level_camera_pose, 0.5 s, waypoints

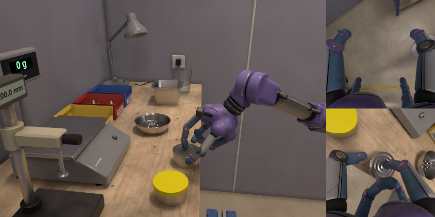R 92 422 718, -57 81 13, 22 0 97, 111, tips 0 -63 179, 23 0 179, 0 68 179, 26 0 113. L 386 176 -144, -30 94 -15, -27 6 96, 195, tips 0 110 179, 110 0 179, 0 -110 179, -110 0 179. Camera 474, 0 37 93, 100 1 0
R523606429443581513522500597111t500500500i500500500m500500500r500500500 L597544214470594485473506596195t500500500i500500500m500500500r500500500

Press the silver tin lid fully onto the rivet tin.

R523609429445583513522500597111
